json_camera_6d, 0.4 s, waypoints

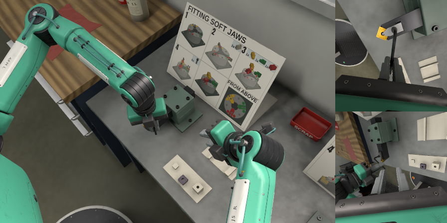R 108 73 774, -38 -4 92, 55 79 27, 24. L -44 50 926, 17 52 84, 97 -22 -6, 7. Base. Camera 944, -13 -52 -84
{"right": {"position": [0.108, 0.073, 0.774], "rotation": [0.742, -0.611, 0.276, 0.552, 0.790, 0.266], "gripper": 0.024}, "left": {"position": [-0.044, 0.050, 0.926], "rotation": [-0.153, -0.826, 0.542, 0.974, -0.220, -0.060], "gripper": 0.007}, "base": [0.000, 0.000, 0.000]}

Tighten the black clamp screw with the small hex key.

{"right": {"position": [0.106, 0.072, 0.773], "rotation": [0.741, -0.613, 0.274, 0.555, 0.789, 0.263], "gripper": 0.024}, "left": {"position": [-0.063, 0.056, 0.926], "rotation": [-0.086, -0.837, 0.540, 0.987, -0.144, -0.066], "gripper": 0.000}, "base": [0.000, 0.000, 0.000]}
